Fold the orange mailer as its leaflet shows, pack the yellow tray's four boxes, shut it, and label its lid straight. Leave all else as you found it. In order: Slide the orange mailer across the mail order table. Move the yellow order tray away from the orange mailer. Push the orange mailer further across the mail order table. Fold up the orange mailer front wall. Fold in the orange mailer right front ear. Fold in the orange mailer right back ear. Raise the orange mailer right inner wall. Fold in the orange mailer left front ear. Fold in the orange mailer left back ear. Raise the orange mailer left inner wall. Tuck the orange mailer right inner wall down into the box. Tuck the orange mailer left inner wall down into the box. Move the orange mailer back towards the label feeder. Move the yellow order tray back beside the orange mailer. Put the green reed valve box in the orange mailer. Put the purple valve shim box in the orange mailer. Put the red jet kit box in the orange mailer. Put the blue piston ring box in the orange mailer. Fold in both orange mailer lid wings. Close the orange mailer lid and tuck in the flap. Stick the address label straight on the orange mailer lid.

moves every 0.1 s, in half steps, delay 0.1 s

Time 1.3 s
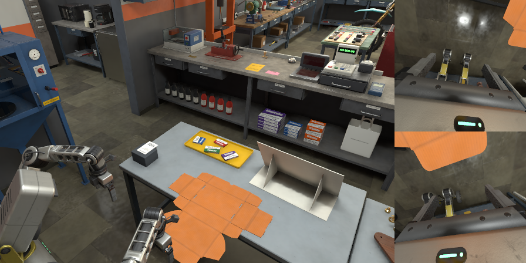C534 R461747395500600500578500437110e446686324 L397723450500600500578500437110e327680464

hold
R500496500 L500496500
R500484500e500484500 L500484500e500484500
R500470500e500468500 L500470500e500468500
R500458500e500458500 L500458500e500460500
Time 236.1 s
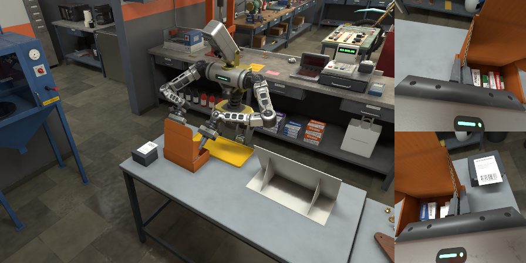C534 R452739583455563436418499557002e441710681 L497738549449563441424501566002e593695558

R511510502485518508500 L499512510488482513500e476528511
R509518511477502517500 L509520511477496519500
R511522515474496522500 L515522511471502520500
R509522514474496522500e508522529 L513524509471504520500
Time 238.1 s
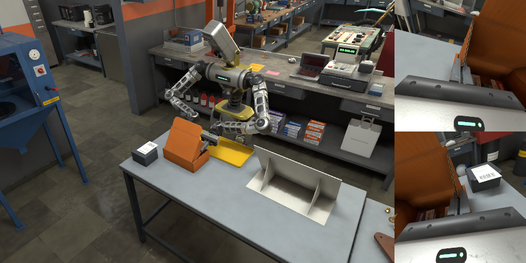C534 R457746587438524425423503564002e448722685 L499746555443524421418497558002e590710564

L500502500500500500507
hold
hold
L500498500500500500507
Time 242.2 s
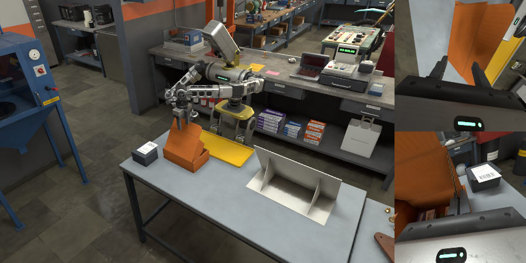C534 R457746587438525425423503564002e448722685 L477709562500600501559500581057e546658572

L493502502499500501500
hold
hold
L518512519
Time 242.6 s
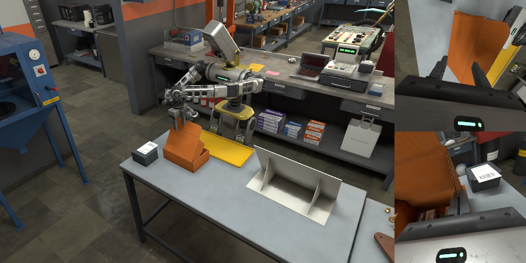C534 R457746587438525425423503564002e448722685 L471711566500600500560500580057e542659575

L533526541
L535540542
L526554534501500499503
L517568523e511522488
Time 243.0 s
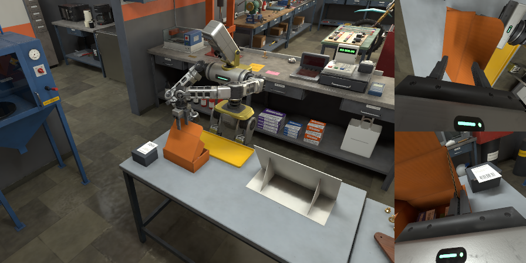C534 R457746587438524425423503564002e448722685 L476716572499600500560501580056e548660570

L509572511500500500493
L498562496490500508500
L488554484479500514476
L482540475474500517500
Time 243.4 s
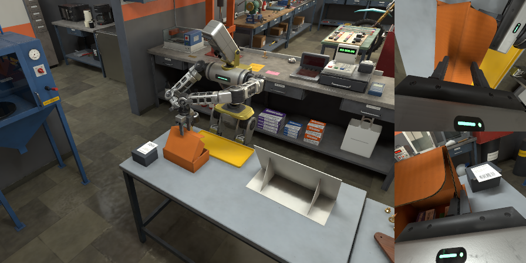C534 R457747587438524425423503564002e448722685 L478727575499600499560502580052e550664568

R499494499500500500510 L483536477477500517500
R500494500500500500507 L489524482485500511500
hold
hold
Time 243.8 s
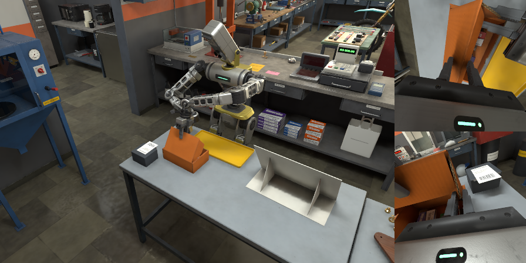C534 R456745587438524425423503564012e448721685 L474733571486597482558523578033e551665567

R500504500500500500507
L500506494
R504502504
R523502529
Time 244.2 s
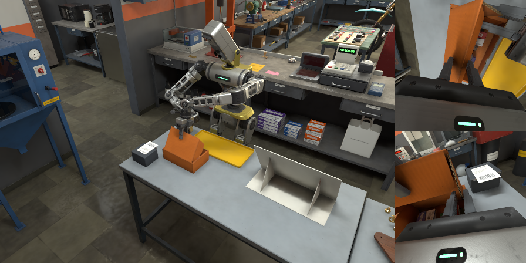C534 R457746587438524425423503564016e448722685 L474734571486597481558524578033e551665567

R535502556 L501508496497500503500
R512500570e488496549 L507516504488500508500
R479500568502500504500e474478558 L513524512479498514500
R466498540508494512500 L513530515477498517500e504492498
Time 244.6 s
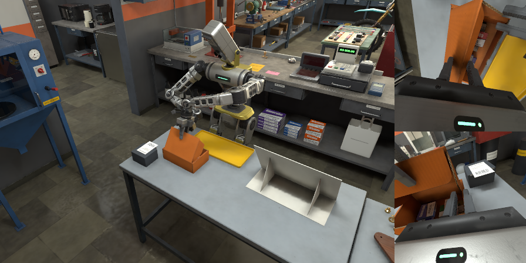C534 R461746598438524425423503564016e447722692 L475735571482596477558529576033e552665567

R471496508515488522500 L515532516477500517500e499494501
R473492494518484527500 L513534515478500515500
R476494494520484529503 L513534512478500515500
R476492494520484529500 L512536511477500517500
